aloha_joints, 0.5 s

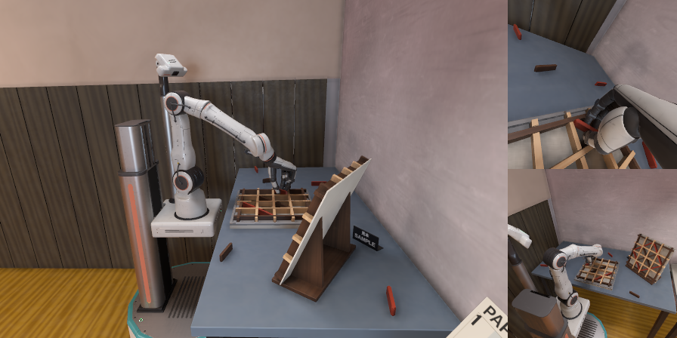R joints 18 -8 129 34 57 -105, 501 8 55, 5 5 -100, 74 67 7, 12, tips 22 49 177, 34 83 178, 9 83 178, -14 61 80, -31 59 73. Torso joints 350. Base. Camera 428 -1278 554, -4 96 -29, 100 3 -3
[0.311, -0.148, 2.245, 0.601, 0.993, -1.834, 0.09, 0.022, 0.049, 0.177, 0.034, 0.083, 0.178, 0.009, 0.083, 0.178, -0.014, 0.061, 0.080, -0.031, 0.059, 0.073, 0.350, 0.000, 0.000, 0.000]

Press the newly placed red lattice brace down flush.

[0.308, -0.176, 2.204, 0.565, 1.037, -1.795, 0.10, 0.022, 0.049, 0.177, 0.034, 0.084, 0.178, 0.009, 0.083, 0.178, -0.014, 0.058, 0.088, -0.030, 0.056, 0.082, 0.350, 0.000, 0.000, 0.000]
